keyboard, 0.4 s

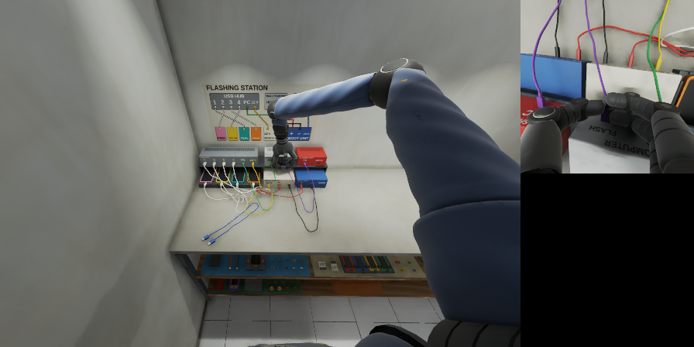R 144 634 815, 17 98 7, -98 18 -4, 4, tips 0 -15 159, 15 7 158, -15 15 160. Base. Camera 761, 0 65 76, 100 0 0

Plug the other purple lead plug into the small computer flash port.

> z20 thumb 0 -6 0 index 0 8 0 middle 0 7 1
